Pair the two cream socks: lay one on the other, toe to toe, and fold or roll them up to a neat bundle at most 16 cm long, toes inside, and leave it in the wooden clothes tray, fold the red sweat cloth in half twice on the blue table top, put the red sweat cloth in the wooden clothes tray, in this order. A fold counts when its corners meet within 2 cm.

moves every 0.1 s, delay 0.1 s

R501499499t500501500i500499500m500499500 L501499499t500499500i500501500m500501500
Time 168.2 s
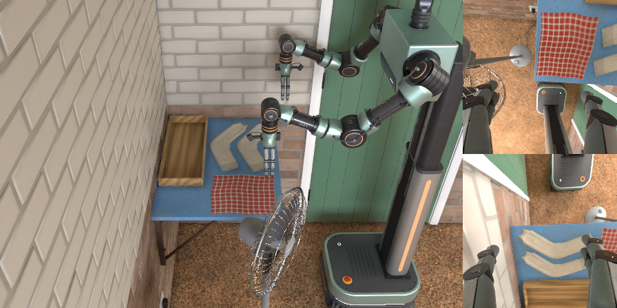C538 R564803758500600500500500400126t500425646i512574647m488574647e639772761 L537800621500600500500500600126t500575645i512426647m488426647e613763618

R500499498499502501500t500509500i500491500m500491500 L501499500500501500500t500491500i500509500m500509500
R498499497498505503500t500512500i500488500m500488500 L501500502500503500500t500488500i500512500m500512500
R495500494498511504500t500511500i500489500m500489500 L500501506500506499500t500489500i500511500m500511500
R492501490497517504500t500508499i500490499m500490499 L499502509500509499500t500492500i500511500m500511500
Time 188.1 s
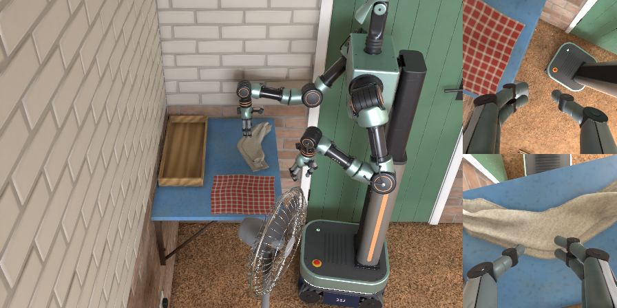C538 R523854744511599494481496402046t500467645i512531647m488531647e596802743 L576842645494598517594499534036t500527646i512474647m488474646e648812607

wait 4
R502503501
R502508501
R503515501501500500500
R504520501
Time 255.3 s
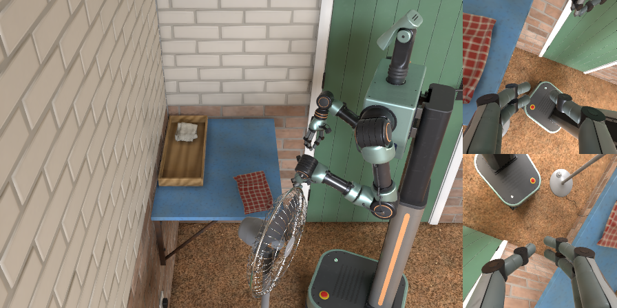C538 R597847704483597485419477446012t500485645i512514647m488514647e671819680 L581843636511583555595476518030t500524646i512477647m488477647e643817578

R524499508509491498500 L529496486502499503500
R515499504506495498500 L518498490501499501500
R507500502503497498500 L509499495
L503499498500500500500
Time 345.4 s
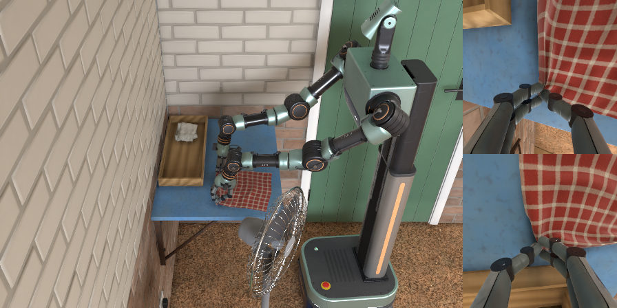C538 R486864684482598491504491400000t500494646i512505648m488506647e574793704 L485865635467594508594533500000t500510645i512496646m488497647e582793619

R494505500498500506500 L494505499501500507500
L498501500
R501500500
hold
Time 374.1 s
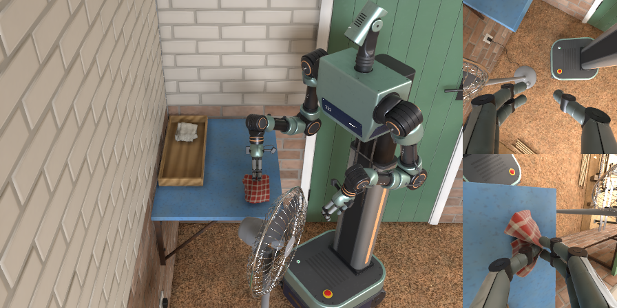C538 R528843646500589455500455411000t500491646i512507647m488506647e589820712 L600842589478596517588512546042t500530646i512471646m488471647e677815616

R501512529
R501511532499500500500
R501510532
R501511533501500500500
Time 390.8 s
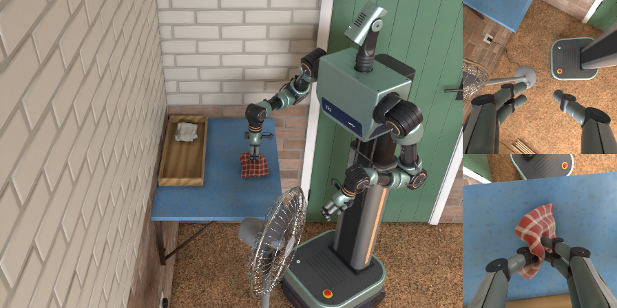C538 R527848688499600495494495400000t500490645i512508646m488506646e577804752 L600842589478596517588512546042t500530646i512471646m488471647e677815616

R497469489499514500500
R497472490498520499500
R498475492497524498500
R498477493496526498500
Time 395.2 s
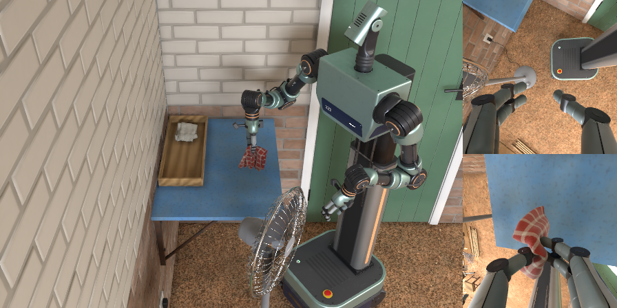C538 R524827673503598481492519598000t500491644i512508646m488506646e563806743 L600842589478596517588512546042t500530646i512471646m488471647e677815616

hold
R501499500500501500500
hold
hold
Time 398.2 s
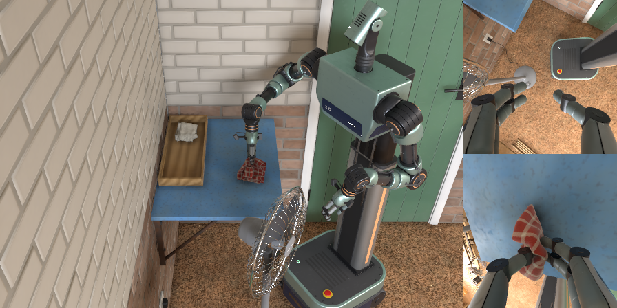C538 R524854686501596472500528596000t500491644i512507646m488505646e570789766 L600842589478596517588512546042t500530646i512471646m488471647e677815616

R502511528513500500500
R501511527512499500500
R501510526511499499500
R501509523509500499500
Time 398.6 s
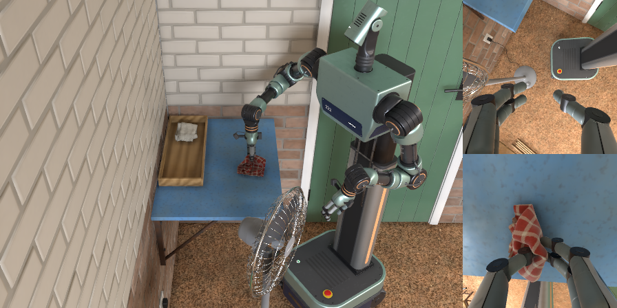C538 R525859698502599490500510599000t500491644i512507646m488505646e571789766 L600842589478596517588512546042t500530646i512471646m488471647e677815616

R501509521508500500500
R501509519507500500500
R501507517506500499500
R501505513505500499500
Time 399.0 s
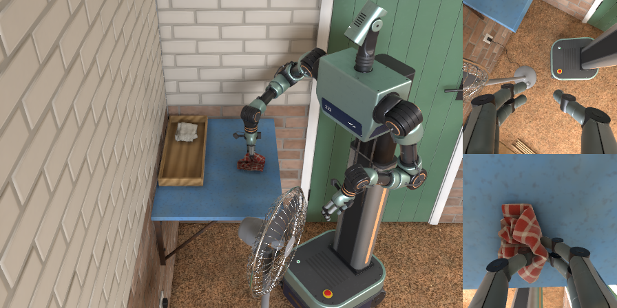C538 R525863707503600501500499600000t500491644i512508646m488505646e572788767 L600842589478596517588512546042t500530646i512471646m488471647e677815616

R501503508503500500500
R501501503
R501500501
hold
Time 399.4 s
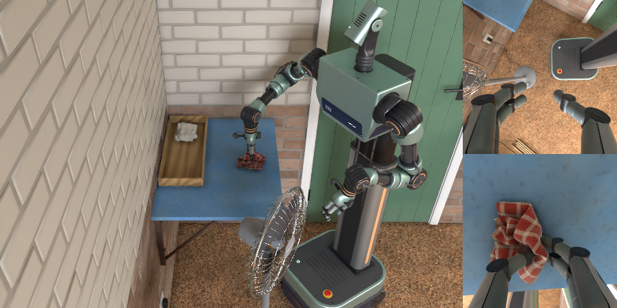C538 R525865710504600504500496600000t500491644i512508646m488505646e572788767 L600842589478596517588512546042t500530646i512471646m488471647e677815616

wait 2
R500499500501500500500t500507497i500495498m500496498
R500499501502500499500t500496499i500505499m500506500
R501499502503500499500t500485501i500515500m500517501
R501499503t500481501i500518500m500520501
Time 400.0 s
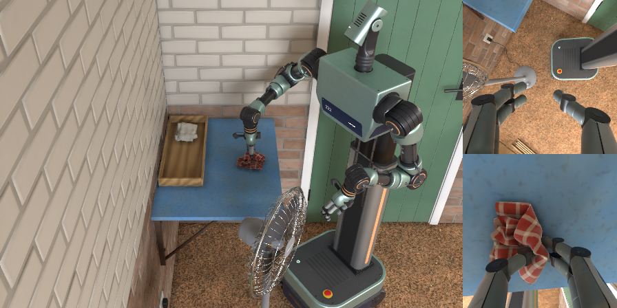C538 R525865711505600506500494600002t500490644i512510646m488508645e572789766 L600842589478596517588512546042t500530646i512471646m488471647e677815616

R501498503502500500500t500484501i500516501m500517501
R501498504502500499500i500509500m500509500
R501498505502500499500t500497500i500503500
R500498506503500500500
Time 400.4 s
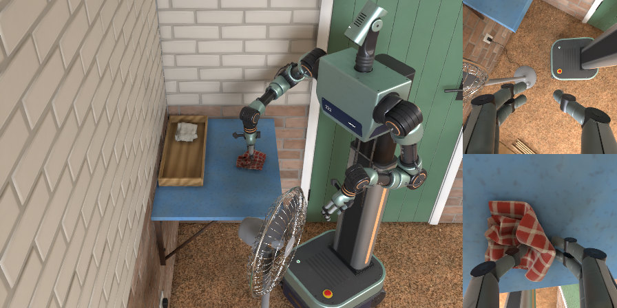C538 R525864712506599509500491600038t500472645i512527646m488526647e572789766 L600842589478596517588512546042t500530646i512471646m488471647e677815616

R501498508505500500500
R501497509507500499500
R501497511508500499500
R501497512508500499500
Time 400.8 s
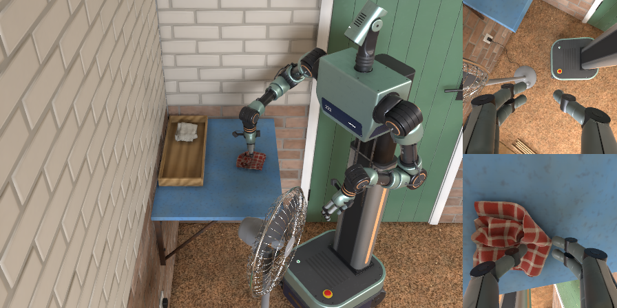C538 R525864716507598517500483599038t500472645i512527646m488527646e572790765 L600842589478596517588512546042t500530646i512471646m488471647e677815616

R501495513509500499500
R501492514510499499500
R501488514510499498500
R501485514510498498500
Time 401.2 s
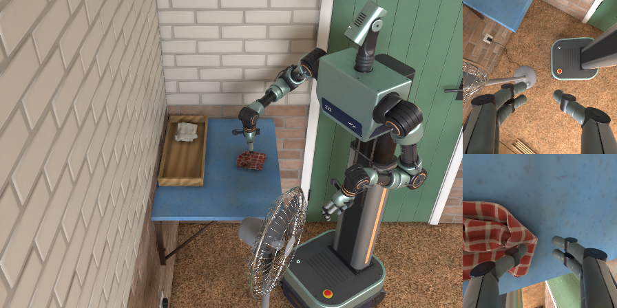C538 R525861722508595530498470595038t500472645i512527646m488527646e573792763 L600842589478596517588512546042t500530646i512471646m488471647e677815616

R500485511508492497500
R501487506504486495500
R501489501501479493500
R501491498499475492500
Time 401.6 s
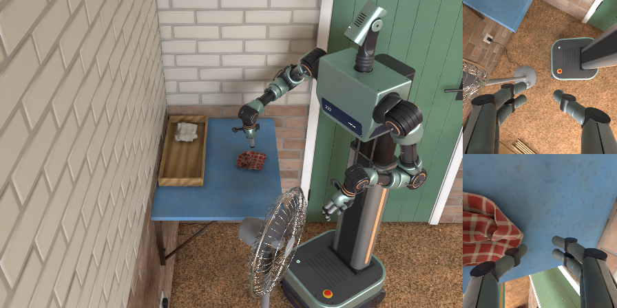C538 R525855727508592539483462591038t500472645i512527646m488527646e571792763 L600842589478596517588512546042t500530646i512471646m488471647e677815616

R501492495498472491500
R501493494498472491500
R501493494498472491500
R501493495498471491500
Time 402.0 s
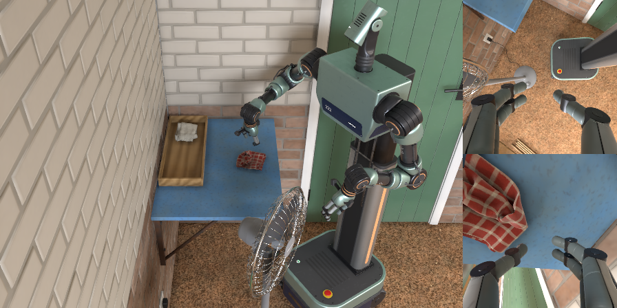C538 R525853725504592539443470577038t500472645i512527646m488527646e571791764 L600842589478596517588512546042t500530646i512471646m488471647e677815616

R501493495498471490500
R501494494498471490500
R501497495498471490500
R501499495498471490500
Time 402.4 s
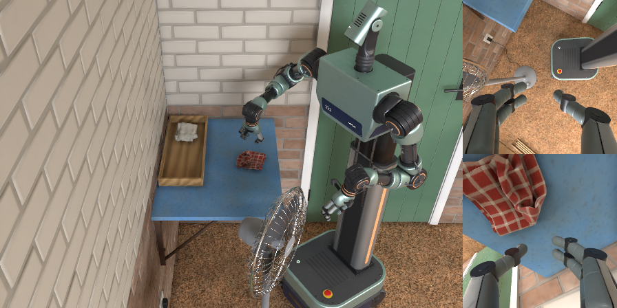C538 R525850722501593538413482546038t500472645i512527646m488527646e570790765 L600842589478596517588512546042t500530646i512471646m488471647e677815616

R501500495498472490500
R501500495498471490500
R501500495498471490500
R501500495498471490500
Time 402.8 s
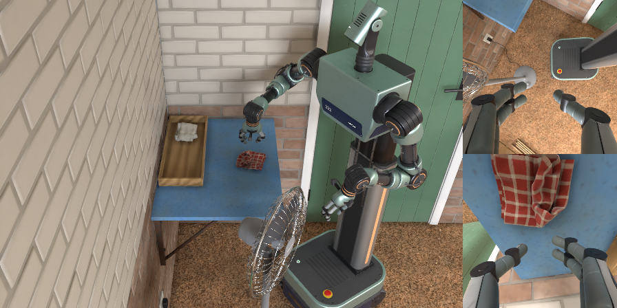C538 R525851720499594535400497505038t500472645i512527646m488527646e571790765 L600842589478596517588512546042t500530646i512471646m488471647e677815616

R500500495498472490500
R500501495498472490500
R501501495498471490500
R501500495497470491500
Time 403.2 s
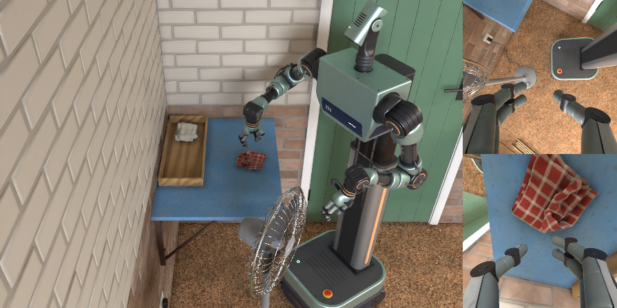C538 R525851718499595532408511464038t500472645i512527646m488527646e571791764 L600842589478596517588512546042t500530646i512471646m488471647e677815616

R501500495497471491500
R501500495498470491500
R501501495498470492500
R501500494498470493500
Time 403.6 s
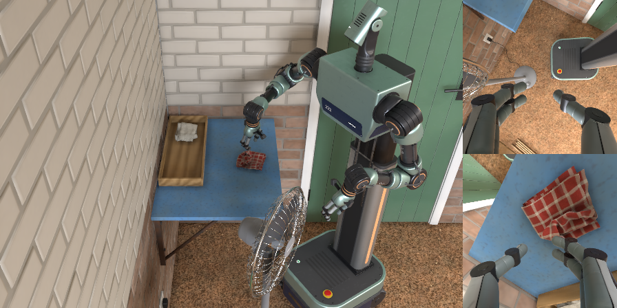C538 R525852716499596528434520428038t500472645i512527646m488527646e571790765 L600842589478596517588512546042t500530646i512471646m488471647e677815616

R501500495498471492500
R501500495498471492500
R500501495498471493500
R500500495498473494500
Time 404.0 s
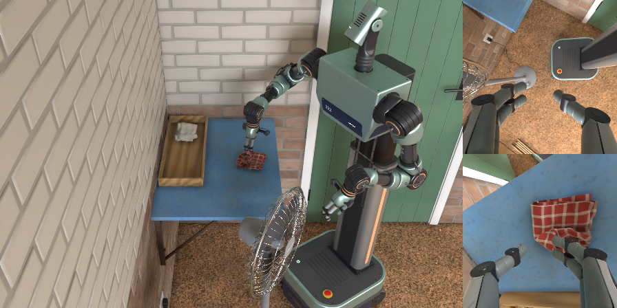C538 R525852714499597524473523406038t500472645i512527646m488527646e571790765 L600842589478596517588512546042t500530646i512471646m488471647e677815616

R501500497499481496500
R501499498499488498500
R501499499499494499500
hold
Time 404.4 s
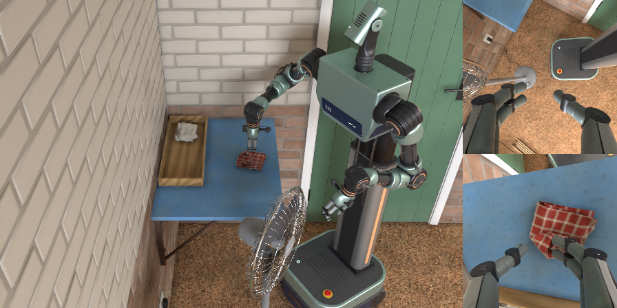C538 R525852713498598522499522402038t500472645i512527646m488527646e571790765 L600842589478596517588512546042t500530646i512471646m488471647e677815616

hold
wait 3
R501499499
hold
hold
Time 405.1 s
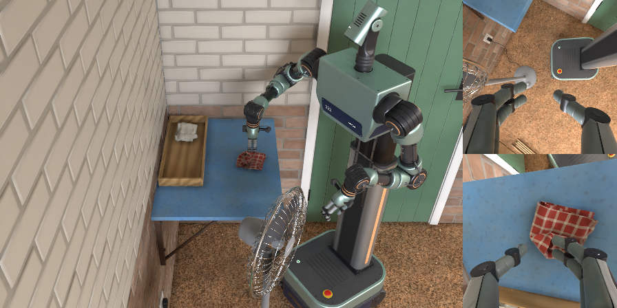C538 R525852713498598521500521402038t500472645i512527646m488527646e571789765 L600842589478596517588512546042t500530646i512471646m488471647e677815616

hold
R501500499500503501500
R501500498500507501500
R501500497499513503500
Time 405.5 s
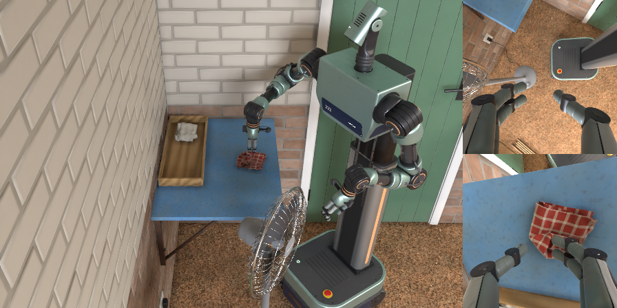C538 R525853712498598521496521402038t500472645i512527646m488527646e571790765 L600842589478596517588512546042t500530646i512471646m488471647e677815616

R501500496497519504500
R501501495496525505500
R501501495496529505500
R501502494496530505500
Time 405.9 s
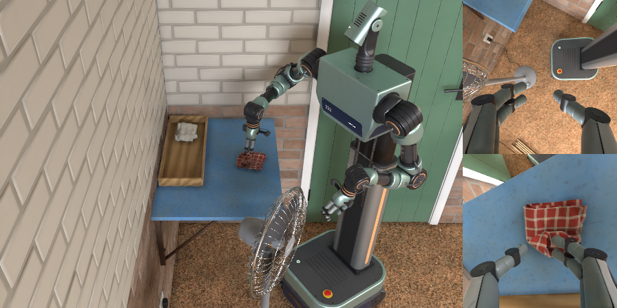C538 R525853711498598518466516407038t500472645i512527646m488527646e571790765 L600842589478596517588512546042t500530646i512471646m488471647e677815616

R500502494496531505500
R501501494496531504500
R501501494496530504500
R501502494496530504500
